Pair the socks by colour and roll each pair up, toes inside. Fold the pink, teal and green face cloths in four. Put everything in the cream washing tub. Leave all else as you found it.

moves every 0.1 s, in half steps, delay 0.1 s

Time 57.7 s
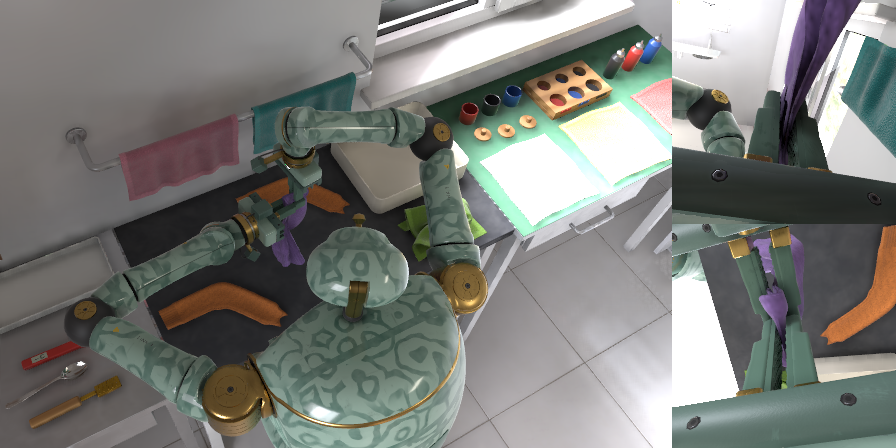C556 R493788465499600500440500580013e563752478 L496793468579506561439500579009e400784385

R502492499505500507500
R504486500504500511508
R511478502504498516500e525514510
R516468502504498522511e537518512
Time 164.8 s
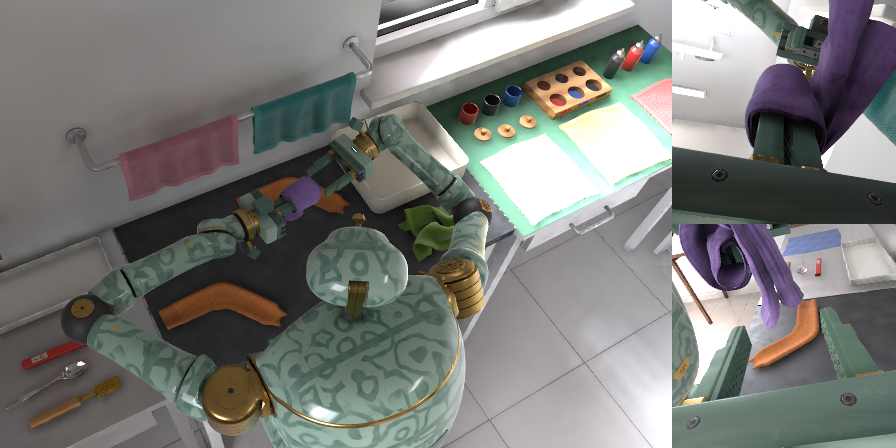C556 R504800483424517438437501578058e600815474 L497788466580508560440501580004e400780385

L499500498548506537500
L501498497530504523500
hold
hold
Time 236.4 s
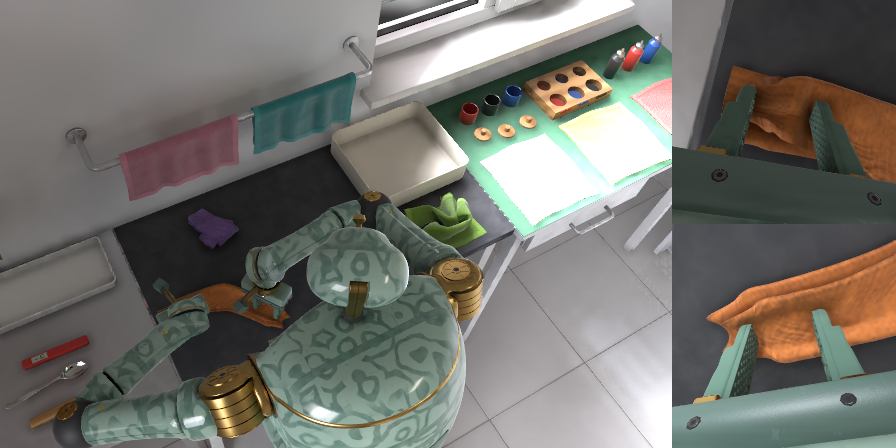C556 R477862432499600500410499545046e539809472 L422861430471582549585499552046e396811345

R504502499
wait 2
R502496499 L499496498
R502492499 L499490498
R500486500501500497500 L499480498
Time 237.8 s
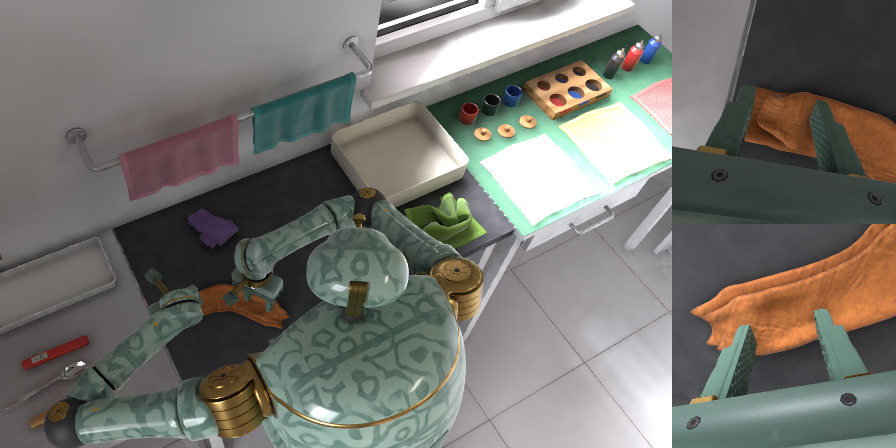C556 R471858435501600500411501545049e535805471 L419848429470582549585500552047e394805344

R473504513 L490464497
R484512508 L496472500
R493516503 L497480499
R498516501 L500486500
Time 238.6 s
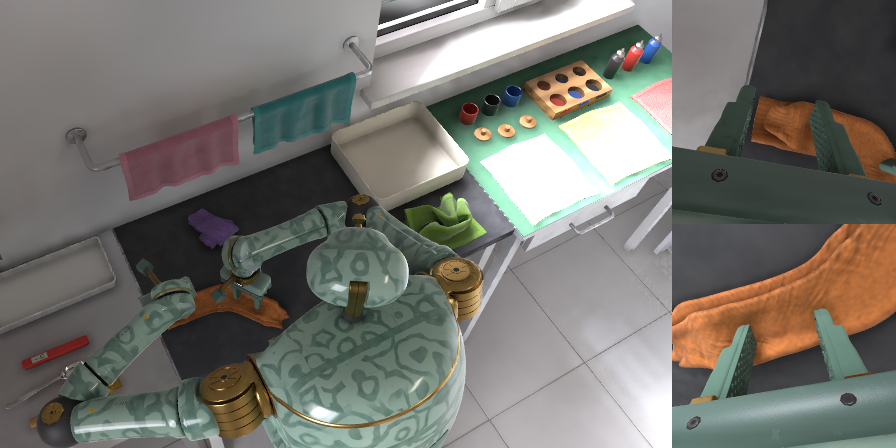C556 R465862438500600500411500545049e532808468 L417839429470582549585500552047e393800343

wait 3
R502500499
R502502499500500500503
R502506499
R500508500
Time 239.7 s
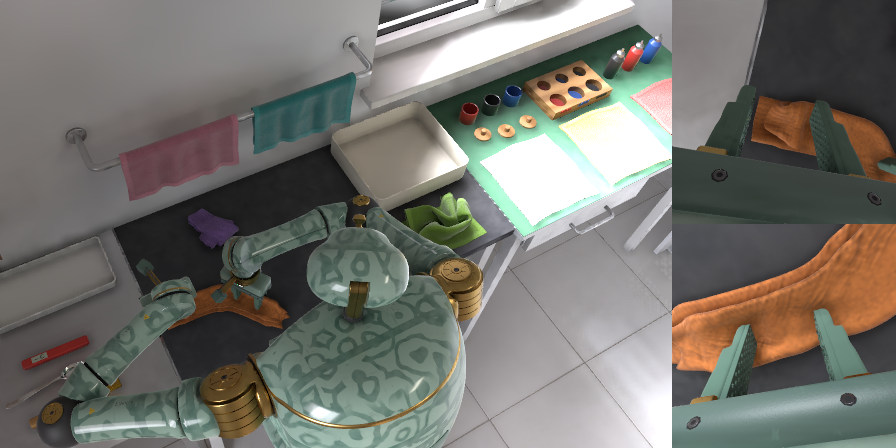C556 R465862438500600500410500545049e532808467 L417839429470582549585500552047e393800343

R496506501499500498492
R494506502
R495506504500500500495
R495506504
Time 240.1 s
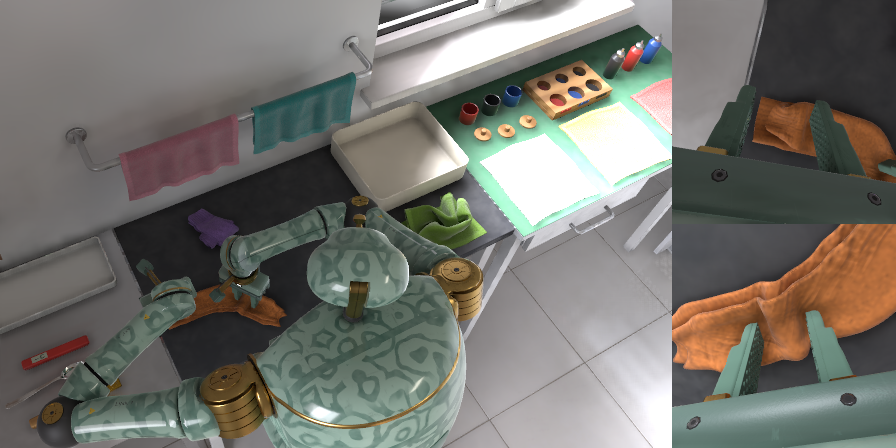C556 R464862438501600500411501545032e531808467 L417839429470582549585500552047e393800343

R495506504500500500495
R493506503
R494506502502500499494
R494506502
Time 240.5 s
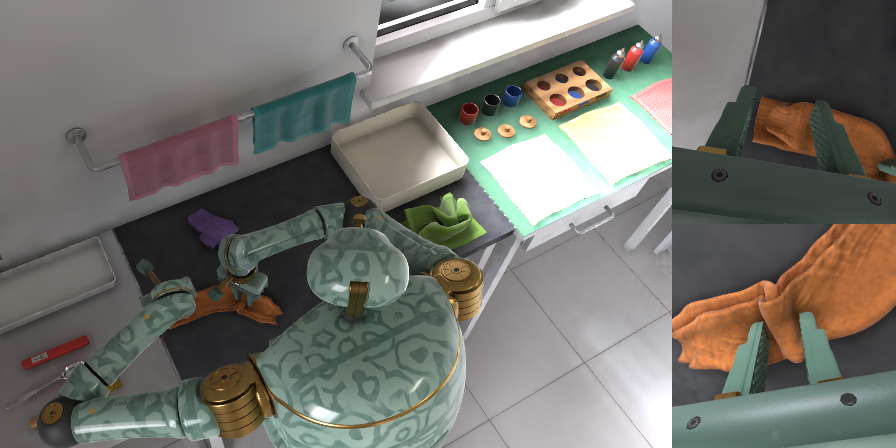C556 R463862439500600500410501545021e531808467 L417839429470582549585500552047e393800343

R495506504500500500495
R493506505
R495506504500500500494
R494506502
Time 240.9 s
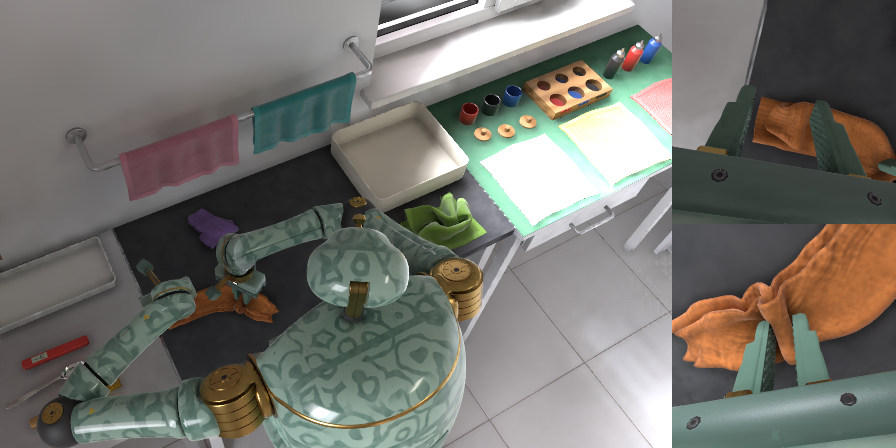C556 R462862440500600500410500545011e530808466 L417839429470582549585500552047e393800343

R494506502500500500497
R495506504
R497506503
hold
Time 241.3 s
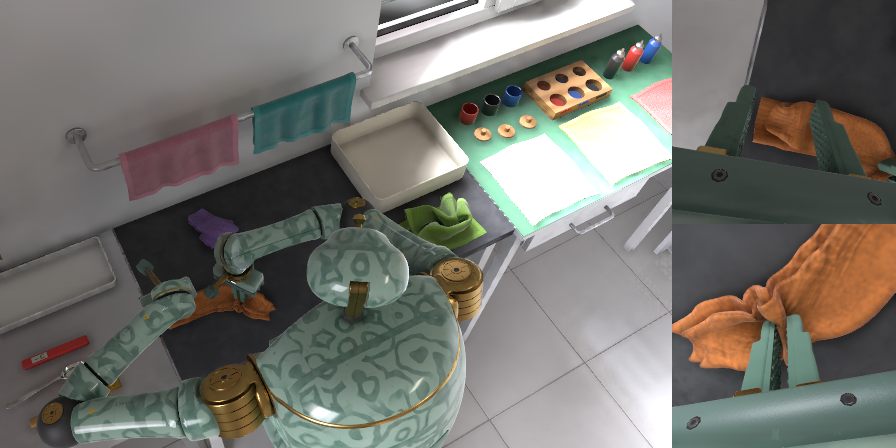C556 R461862440500600500410501544007e529808465 L417839429470582549585500552047e393800343

hold
hold
hold
hold
hold
hold
hold
hold
R500508500
hold
R500506500
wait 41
R500498500
R498494501
R498484501
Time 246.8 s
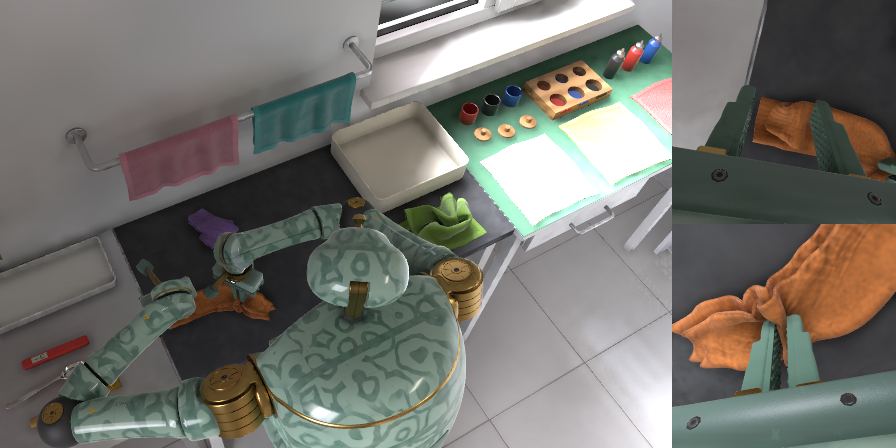C556 R461862440501600500410501545007e529808465 L417839429470582549585500552047e393800343

R498472501
R500460504
R500452506
R504444511500502500500
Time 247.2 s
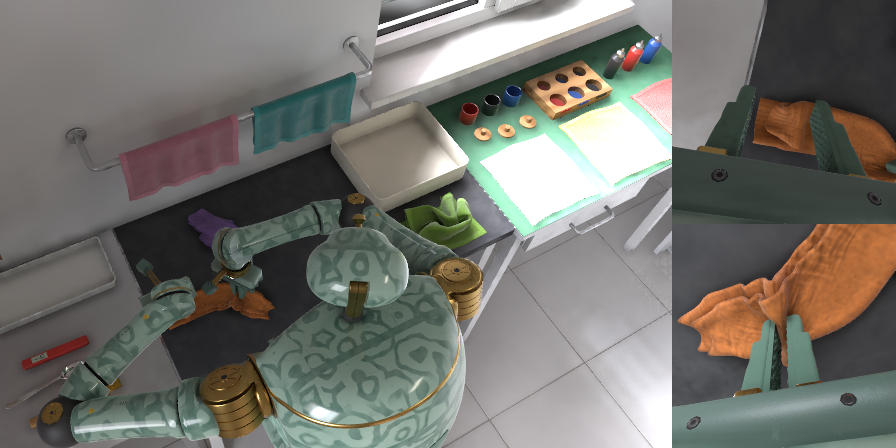C556 R460857441501600500410500545007e528804466 L417839429470582549585500552047e393800343

R509438514500504500500
R516434520500508500500
R520430524500508500500
R521430526500508500500
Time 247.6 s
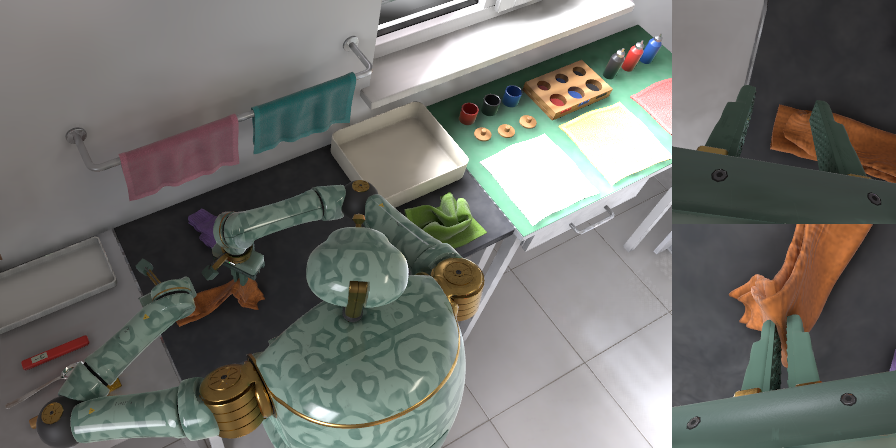C556 R462845444500600500412500547007e530795470 L417839429470582549585500552047e393800343

R521428526500510500500
R521428528500510500500
R523428527500510500500e520450514
R527430530499510498500
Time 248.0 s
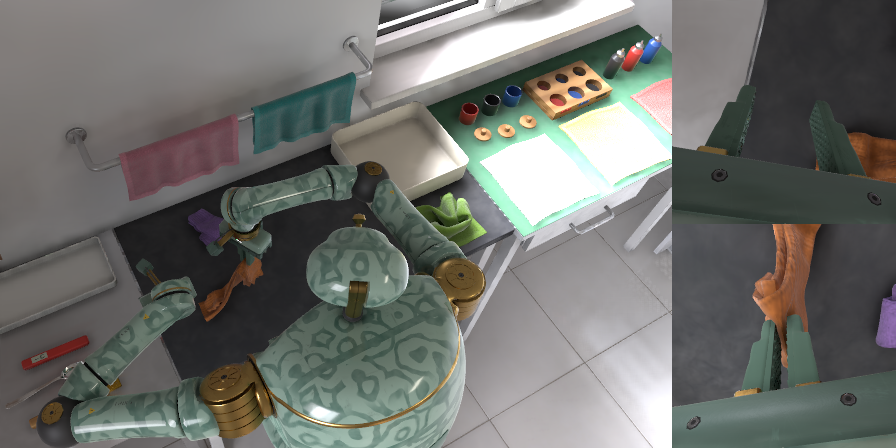C556 R466830449500600500415500553007e535783474 L417839429470582549585500552047e393800343

R529434532499510498500
R535440536502510499500
R545446539502510499500
R552454542500512500500
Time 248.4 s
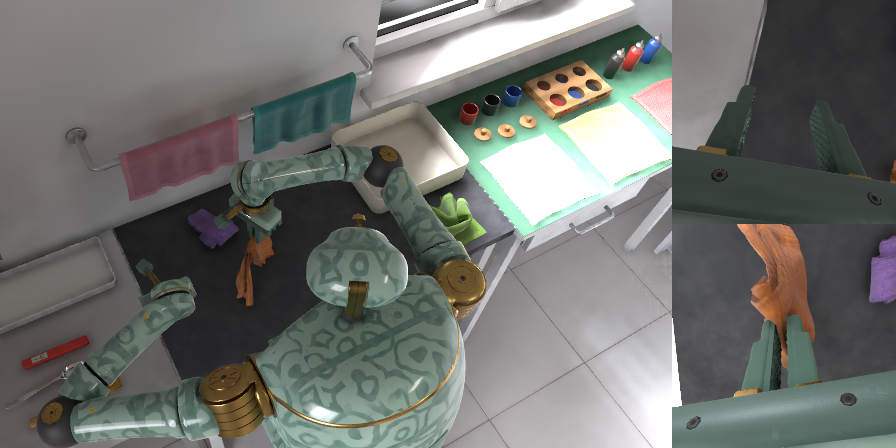C556 R472816456500600500420500559007e541773477 L417839429470582549585500552047e393800343

R558460546500512500500
R562464549499512498500
R564464549499512498500
R563464547499512498500e564480510
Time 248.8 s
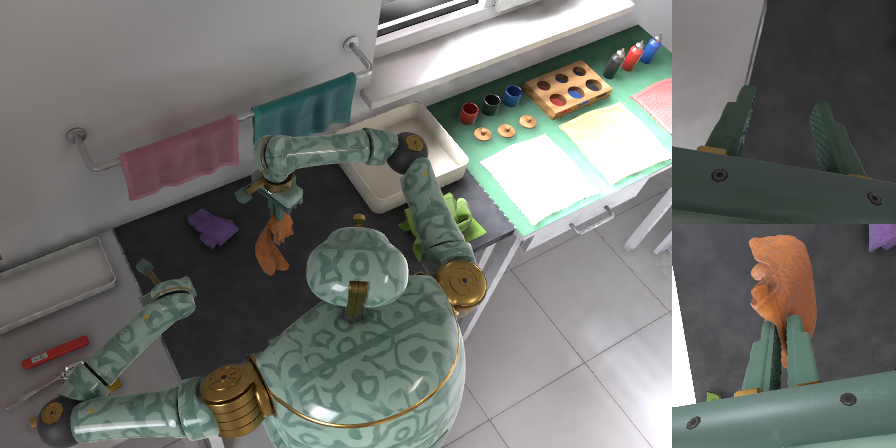C556 R484807466500600500425500566007e554766481 L417839429470582549585500552047e393800343

R565464548500514500500e565482507
R564464550500514500500e562484504
R564464549502512499500
R557468542501510497500
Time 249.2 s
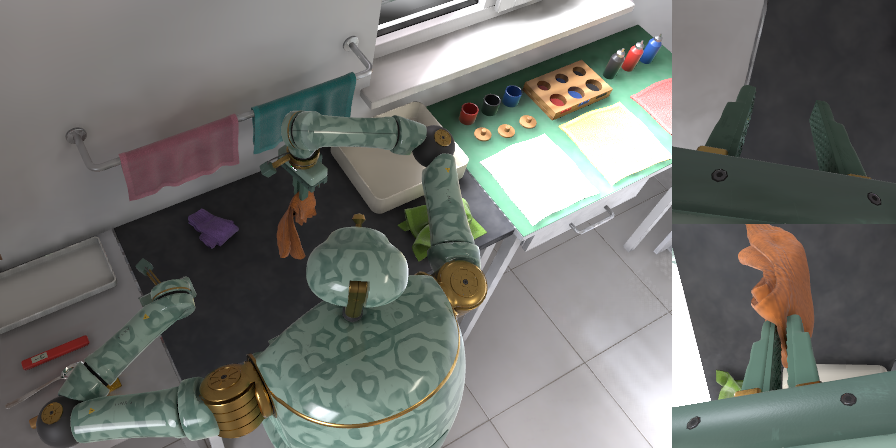C556 R497799476499600500432500573007e568763482 L417839429470582549585500552047e393800343

R548474535499510498500
R533480526
R524486517500504500500
R512492508
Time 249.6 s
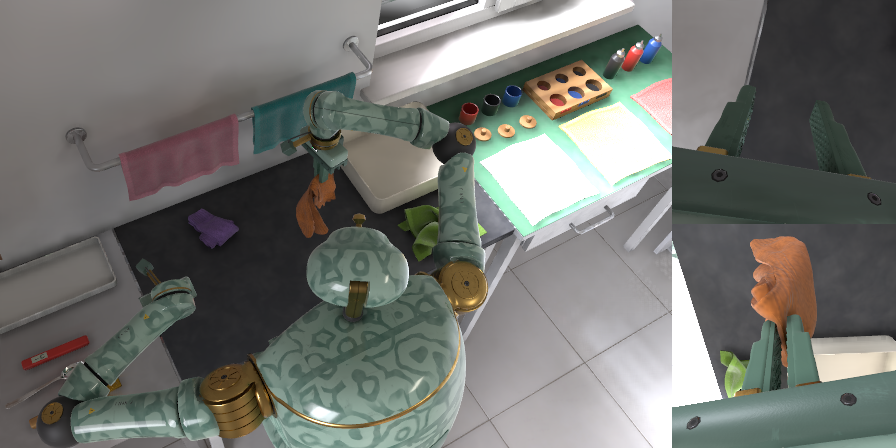C556 R508794484500600500437500577007e578760482 L417839429470582549585500552047e393800343

R505496502502502499500
hold
hold
hold
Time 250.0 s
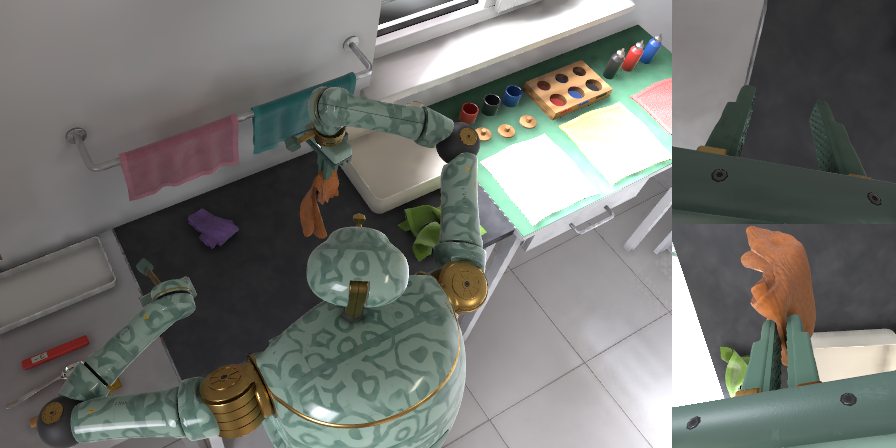C556 R509793485500600500438500578007e579759481 L417839429470582549585500552047e393800343

R499490498e502484495 L502488499e502496499
R501474497e506460487 L501472497e505486496
R502456495e505442481 L501456497503500501500e509474495
R502444495e505434479 L501446497e509464495
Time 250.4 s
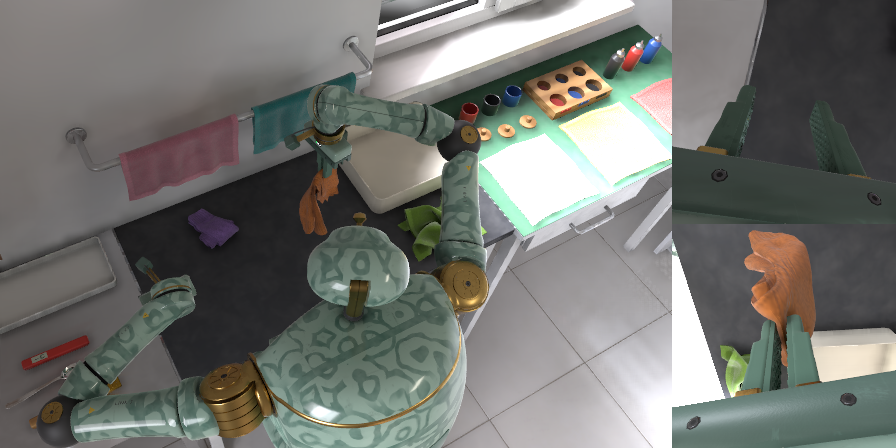C556 R509791485500600500438500578007e579755480 L417836429470582549585500552047e393799343

R501444497e503438480 L501446497e507462497
R500454500e502448484 L500454500e507464497
R500464500e501456487 L500462500e507468497
R500466500e500460489 L500464500e507468497
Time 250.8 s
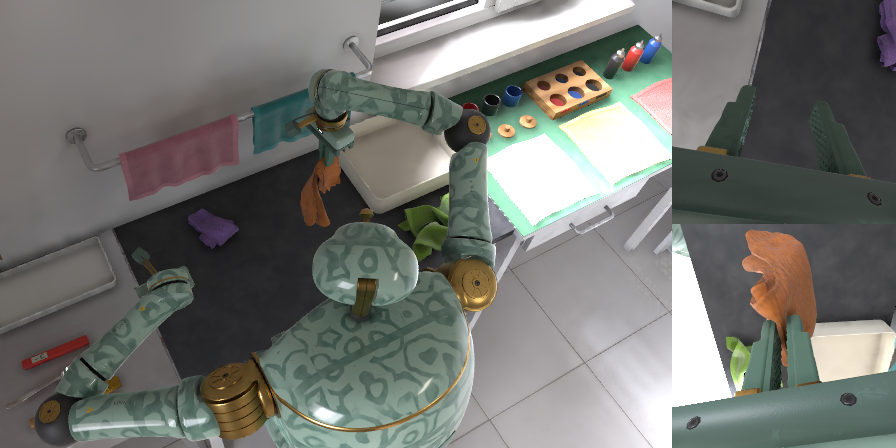C556 R509780484500600501438500578007e580742476 L417825429469581549585500552047e395791342

R500464500e500462489 L502464499e507468497
R500462500e500460489 L500464500e507468497
R500464500e500460489 L500464500e507468497
R500466500e498462490 L500464500e508468499
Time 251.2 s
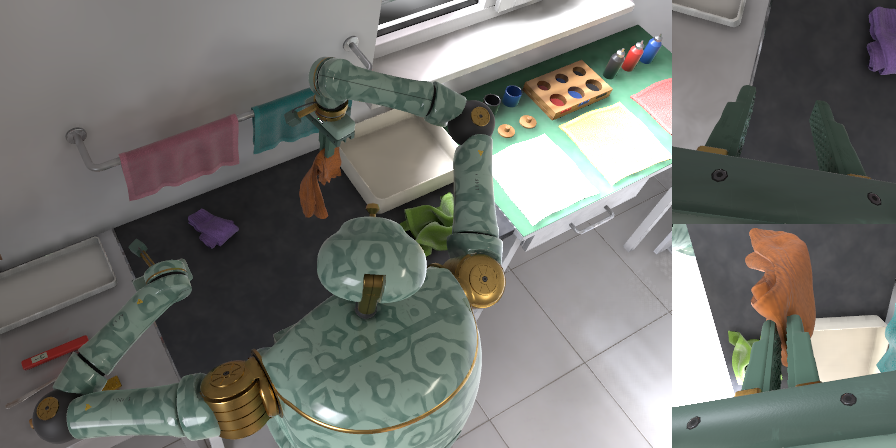C556 R509772485500600501438500578007e579734473 L417818429469581549585500552047e397785341

R500472500e499466492 L500470500e508470499
R498484501e500474496 L500484500498500501500e509480496
Le506494498
R500500500
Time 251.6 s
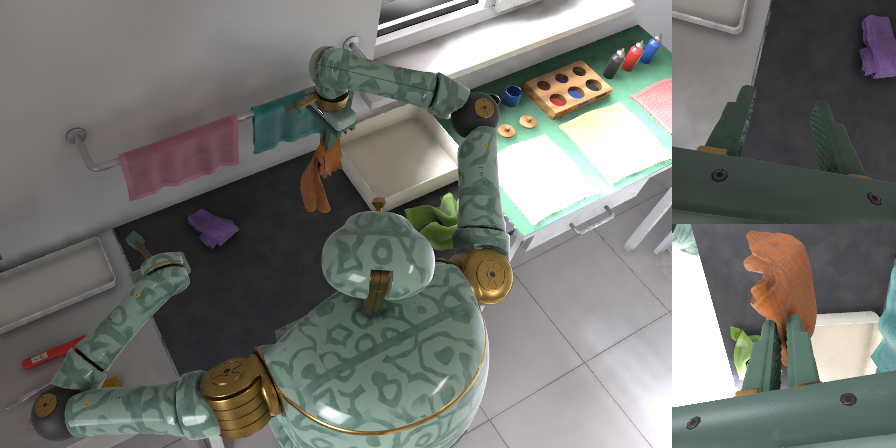C556 R509767485500600501438500578007e579727472 L417812429469582549585500552047e398779341

hold
hold
hold
L504500500501500497500
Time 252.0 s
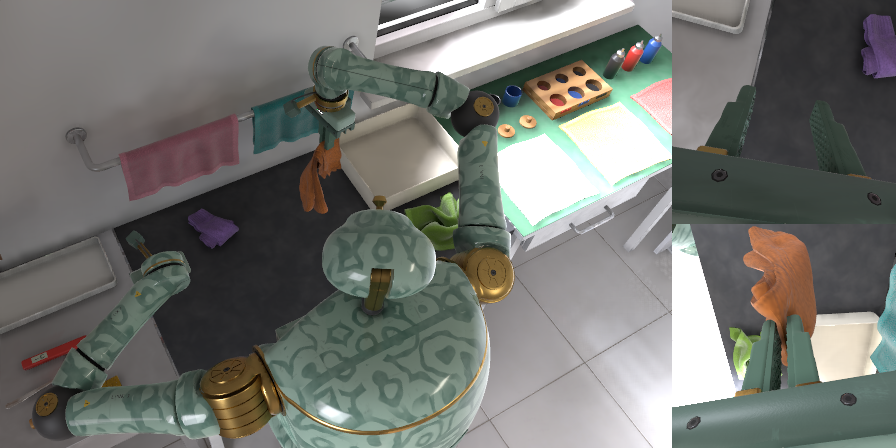C556 R509767485500600501438500578007e579727472 L417813429469582549585501552047e398779341

L517506504500500489500
L538514511502500478500
L567520517503500463500e502506516
L595524524503498447500e502506523
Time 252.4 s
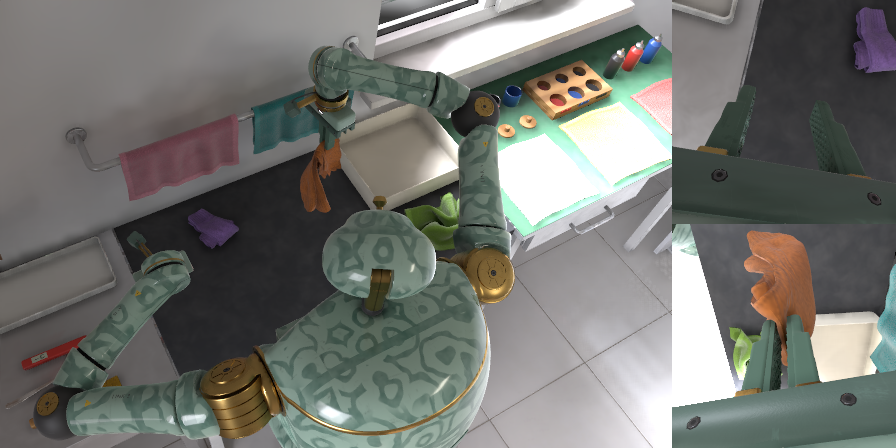C556 R509767485500600501438500578007e579727472 L421814430476584549585494552047e399780342

L620522529502496433500e504510528
L640512530500494421500e507514534
L655496531497490409500e507516536
L662478532493486402500e509516540
